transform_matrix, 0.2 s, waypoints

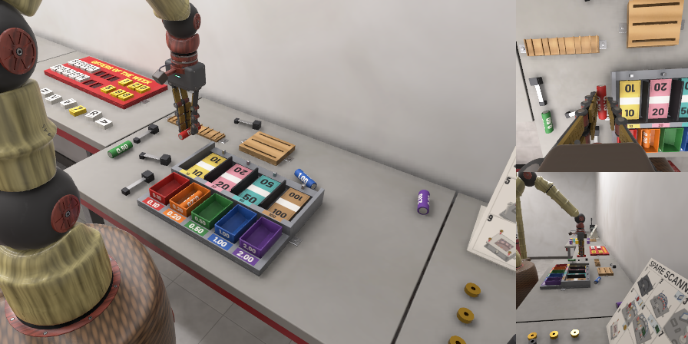R 409 353 105, 1 1 -100, 42 -91 -1, 18. Base. Camera 93 -507 630, 43 68 -60, 86 -51 4
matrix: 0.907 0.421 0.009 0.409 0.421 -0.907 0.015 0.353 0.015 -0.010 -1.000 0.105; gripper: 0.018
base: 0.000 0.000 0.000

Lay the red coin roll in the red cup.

matrix: 0.908 0.419 0.004 0.331 0.419 -0.908 -0.003 0.261 0.003 0.004 -1.000 0.103; gripper: 0.012
